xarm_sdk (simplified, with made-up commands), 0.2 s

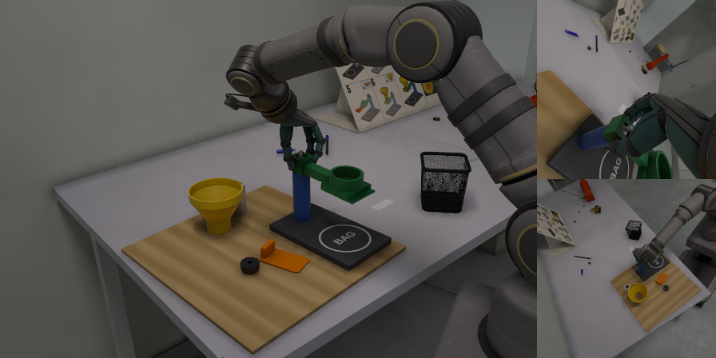R 497 -214 149, -8 2 -100, -33 -94 0, 36, tips 13 14 105, 18 62 105, 4 63 105. Base. Camera 84 578 532, 47 -77 -43, -86 -51 -5
arm.set_servo_cartesian([497.2, -213.9, 148.7, 179.8, 4.5, -19.3])
arm.set_gripper_position(376)
arm.move_thumb(13.0, 13.9, 104.6)
arm.move_index(18.2, 61.6, 105.3)
arm.move_middle(4.0, 62.8, 105.2)
base.move(0.0, 0.0, 0.0)

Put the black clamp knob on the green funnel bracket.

arm.set_servo_cartesian([497.2, -213.7, 150.4, 179.8, 4.5, -19.3])
arm.set_gripper_position(545)
arm.move_thumb(13.1, 6.9, 104.6)
arm.move_index(18.2, 71.2, 105.3)
arm.move_middle(4.0, 71.1, 105.2)
base.move(-0.1, 0.0, 0.0)
